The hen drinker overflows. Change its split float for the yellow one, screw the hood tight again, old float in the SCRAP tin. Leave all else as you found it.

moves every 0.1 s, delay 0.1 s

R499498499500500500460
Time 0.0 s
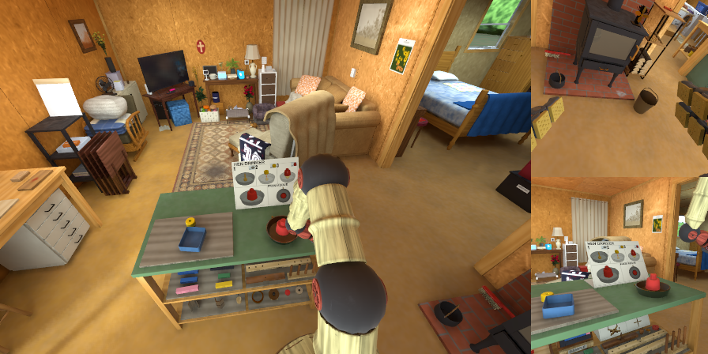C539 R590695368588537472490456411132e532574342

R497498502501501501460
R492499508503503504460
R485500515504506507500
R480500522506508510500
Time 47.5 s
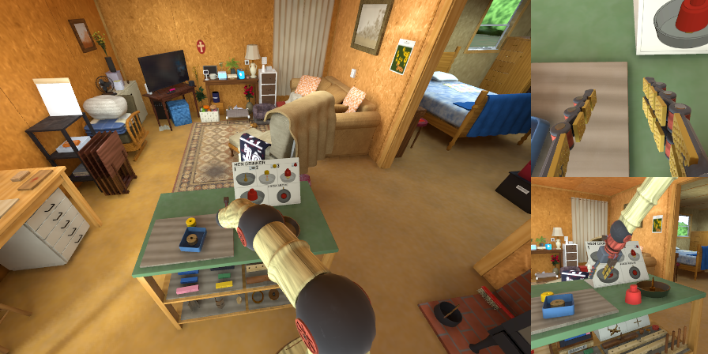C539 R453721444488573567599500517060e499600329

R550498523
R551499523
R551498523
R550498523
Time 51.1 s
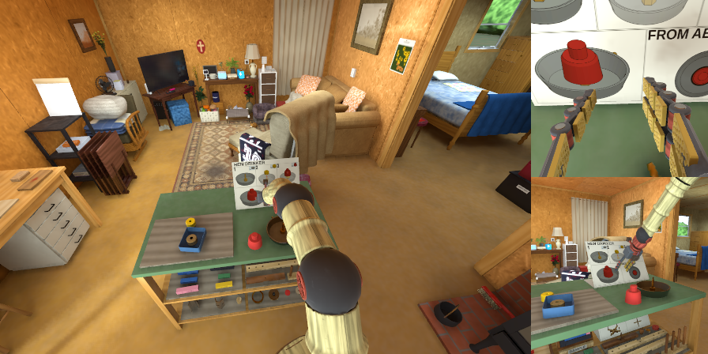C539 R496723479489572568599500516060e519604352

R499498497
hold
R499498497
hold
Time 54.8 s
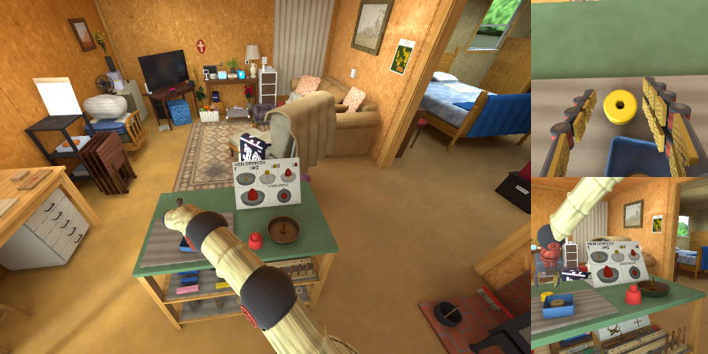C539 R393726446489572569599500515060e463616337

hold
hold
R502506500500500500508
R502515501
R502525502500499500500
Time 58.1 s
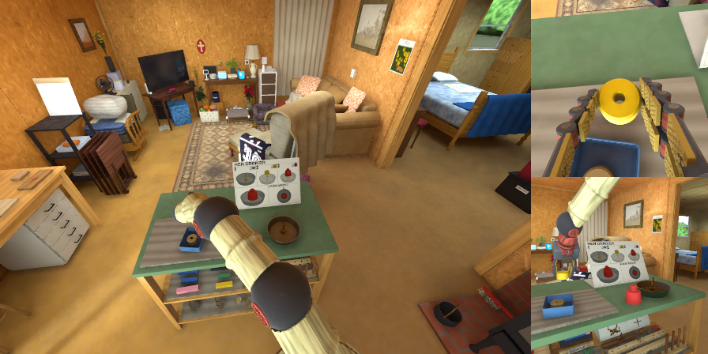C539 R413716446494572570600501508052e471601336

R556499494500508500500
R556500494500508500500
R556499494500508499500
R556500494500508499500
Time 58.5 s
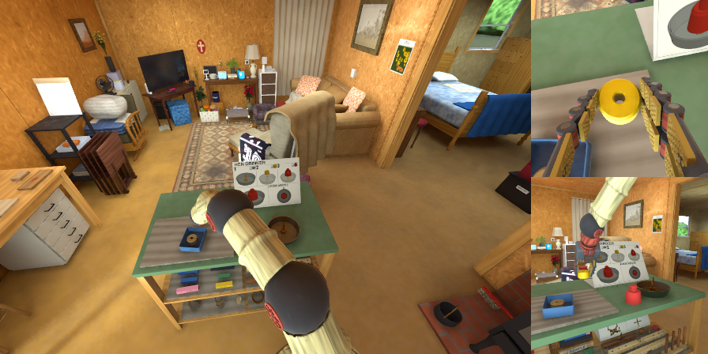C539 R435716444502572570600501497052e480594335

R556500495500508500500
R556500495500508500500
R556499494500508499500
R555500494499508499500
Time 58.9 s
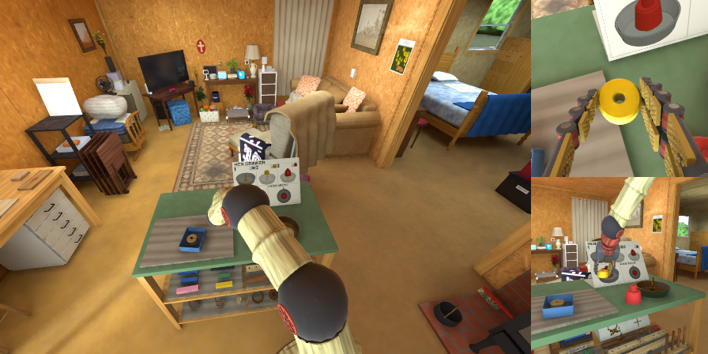C539 R458717442510572569599501486052e489589334

R554500494499508500500
R555500495500508500500
R555500494500508499500
R555499494500508499500
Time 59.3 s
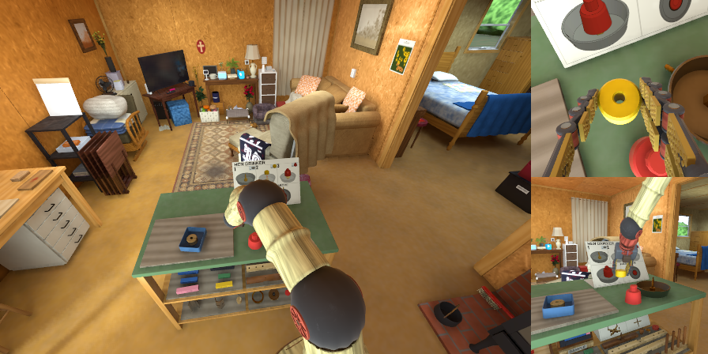C539 R481717440517572567597500475052e498586334

R555500494500508500500
R554500494500507500500
R553500494500507500500
R550499494500507499500
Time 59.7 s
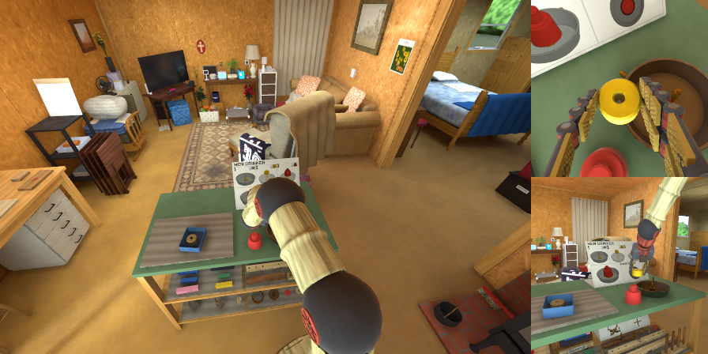C539 R503718438524572565594500465052e508584333

R543499495500507499500
R536499496500505499500
R528499497500504500500
R521499497500503500500
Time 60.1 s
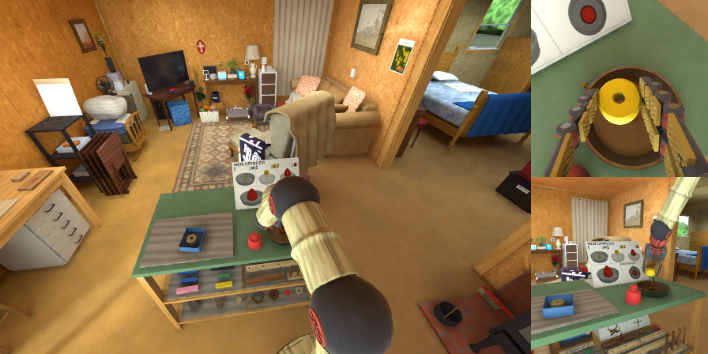C539 R520718436530572563591500458052e515583333

R511499497
hold
R500498499
R500498499
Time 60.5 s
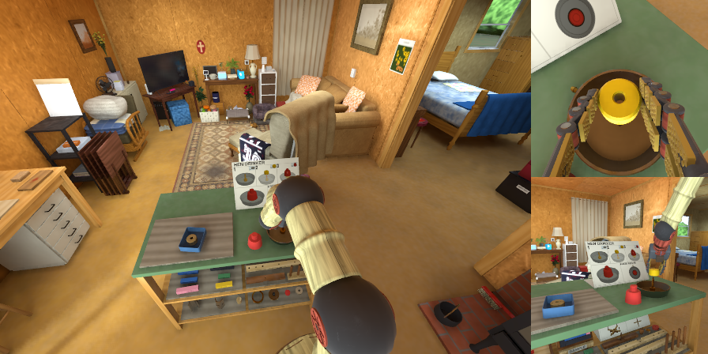C539 R524718436531572562590500456052e518582333

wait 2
R500498498
R499498498
hold
R499499499
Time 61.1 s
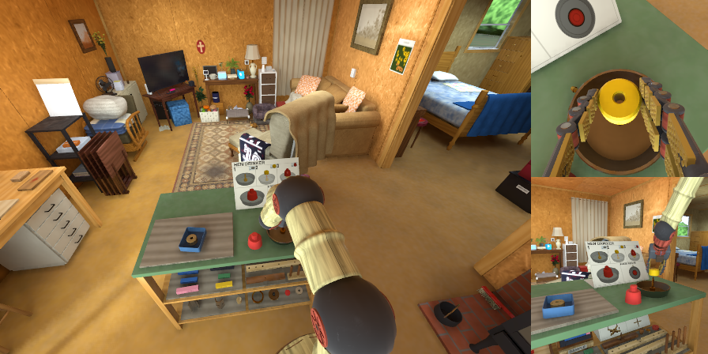C539 R524718436531572562590500456052e518582333

R500499499
hold
R500501499
R500508500
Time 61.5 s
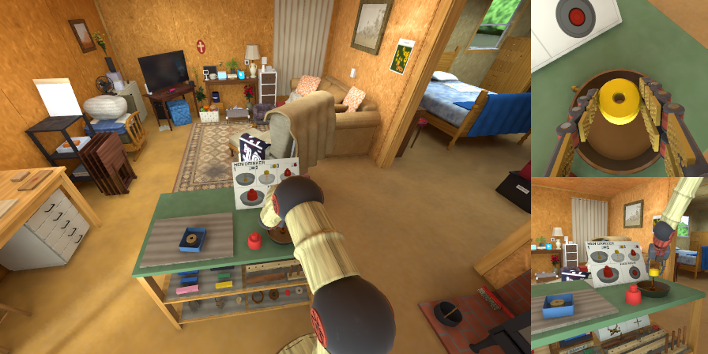C539 R524718436531572562590500456052e518582333

R500514501
R500517501501500500500
R500519500
R501523498
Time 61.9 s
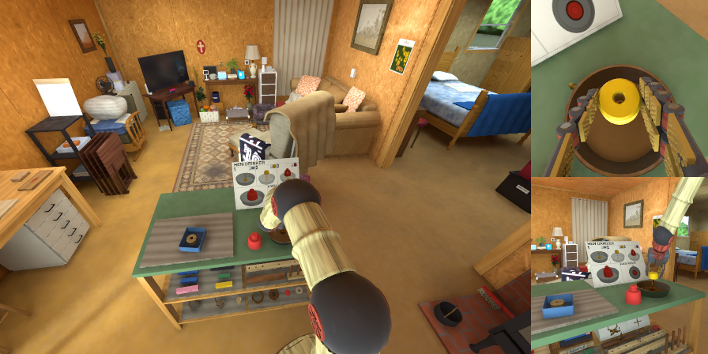C539 R523724436531572562590500455052e517587336

R501526499
R500522499
R500514499
hold
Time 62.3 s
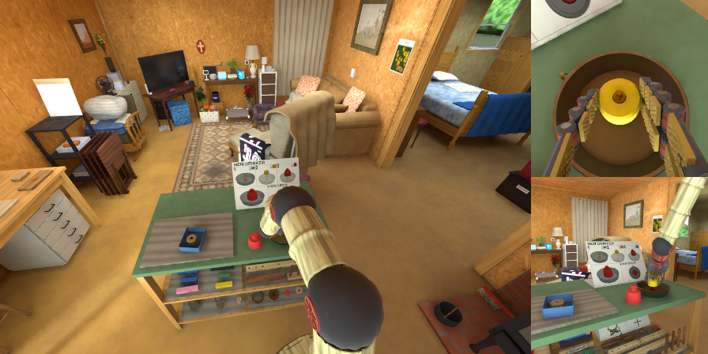C539 R523734436531572562589500455052e516595339

R501500499
hold
hold
hold
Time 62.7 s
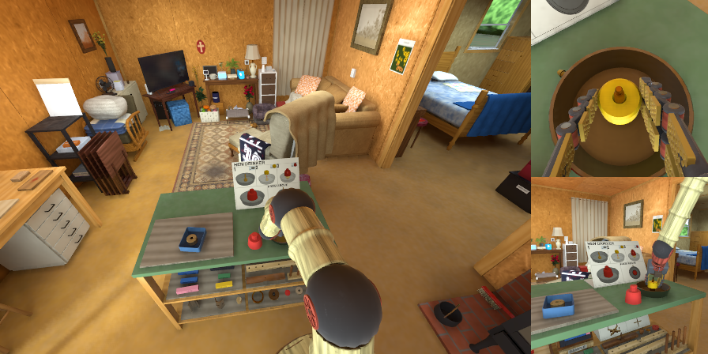C539 R523736436531572563590500455052e516597339

R500499499500500500512
hold
hold
hold
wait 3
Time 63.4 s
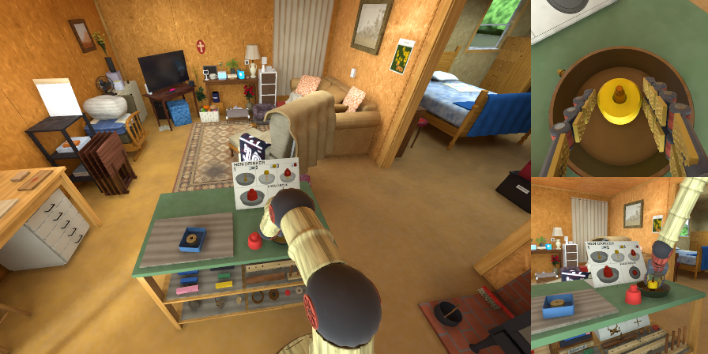C539 R523736436531572562590500456064e516597339

hold
R501496498
R501487498
R500476499
R499462499
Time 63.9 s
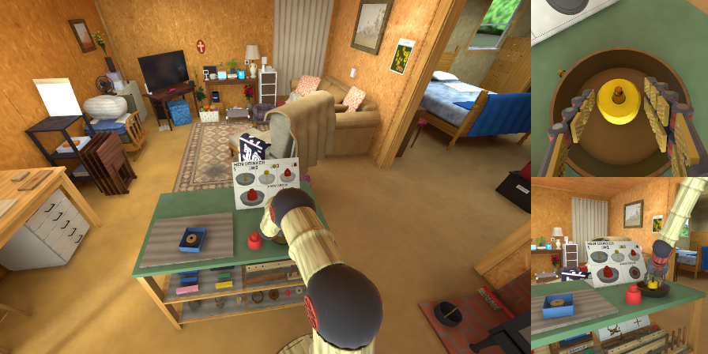C539 R524736436531572562590500456064e516595338

R498455497498499500500
R489460494492496501500
R479474491487493503500
R472489489484491504500
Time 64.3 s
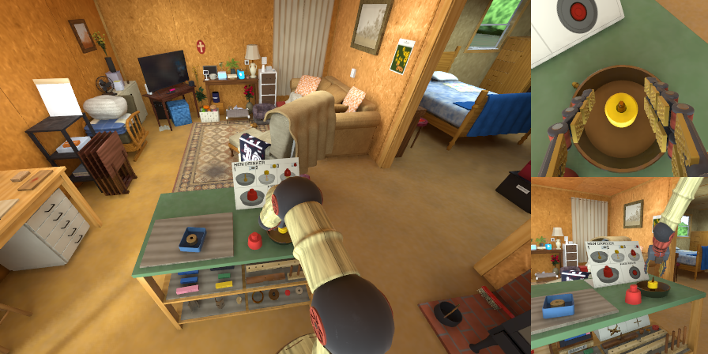C539 R521719435529574560591499458064e517581334

R471498488483490504500
R472501488483490503500
R473501488484490503500
R474502487485490504500
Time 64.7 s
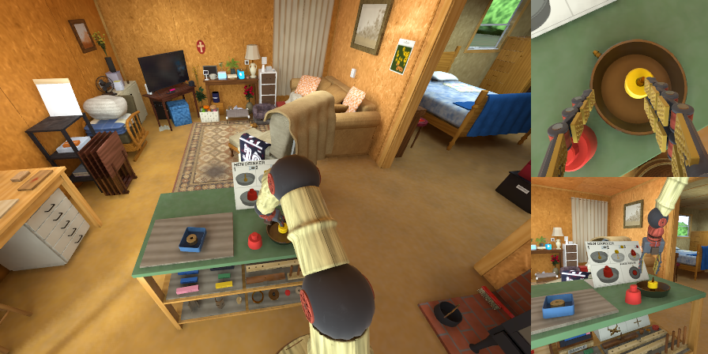C539 R510716431518588545596495471064e515571339

R475502486485491504500
R474501487484491504500
R471502487483490504500
R471502487484490505500
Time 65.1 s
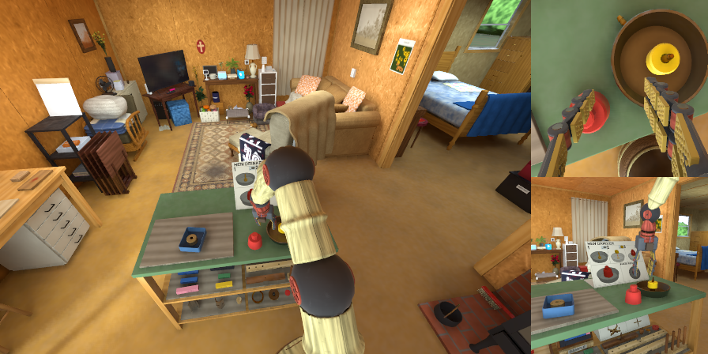C539 R499717426509596526599495485064e512569342

R473502488485490505500
R479500490487492504500
R483500492489494503500
R490499494493496502500
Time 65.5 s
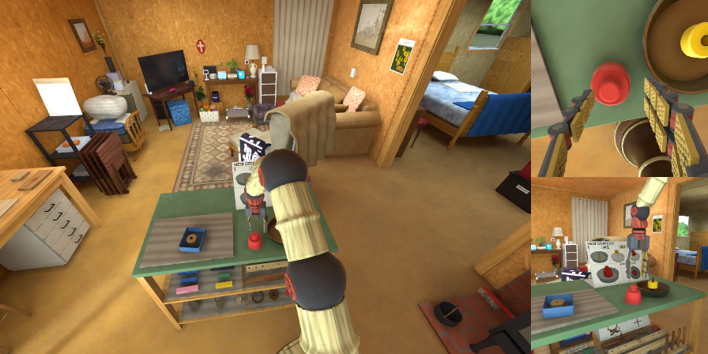C539 R488718421502600506600498499064e510573346

R496500496
hold
hold
R501506500500500500486
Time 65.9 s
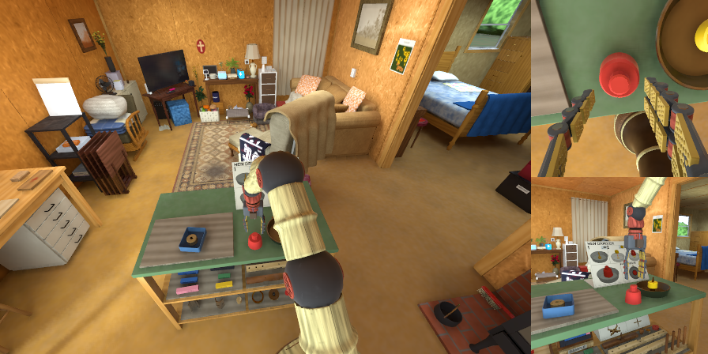C539 R485718420500600500600500503064e509575347

R500515500
R500522499
R501524499
R501521499
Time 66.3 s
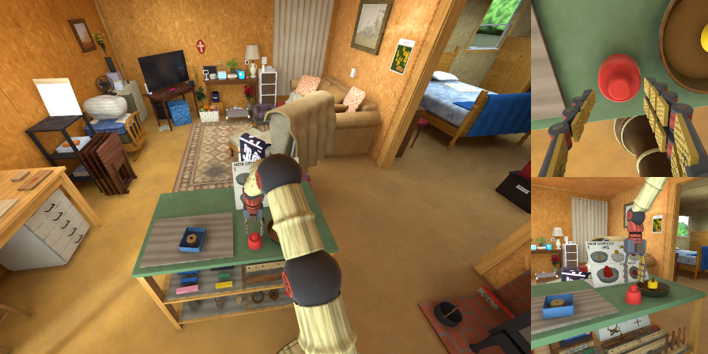C539 R485723420500600500600500503063e508579350

R501515499501500501500
R500505499
R501500498
hold
